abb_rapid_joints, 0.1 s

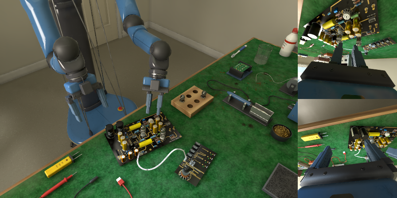R joints 9 25 107 3 -111 -8, 602 -289 138, 36 0 -93, 0 100 0, 94. L joints -21 44 59 21 -70 -34, 723 -106 103, 38 -50 -78, 80 60 1, 28. Torso joints 615. Camera 1131 -496 678, -55 49 -67, 67 74 0
T_ROB_R: MoveAbsJ [9.2,24.7,106.6,3.2,-110.6,-7.7], vmax, fine, tool0;
T_ROB_R: g_MoveTo 94.0;
T_ROB_L: MoveAbsJ [-20.7,44.1,58.5,20.7,-69.8,-34.4], vmax, fine, tool0;
T_ROB_L: g_MoveTo 28.4;
Set_torso [614.7];

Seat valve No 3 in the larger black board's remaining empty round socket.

T_ROB_R: MoveAbsJ [9.3,24.7,106.6,3.3,-110.5,-7.7], vmax, fine, tool0;
T_ROB_L: MoveAbsJ [-14.3,43.9,59.5,27.7,-78.4,-48.7], vmax, fine, tool0;
T_ROB_L: g_MoveTo 33.4;
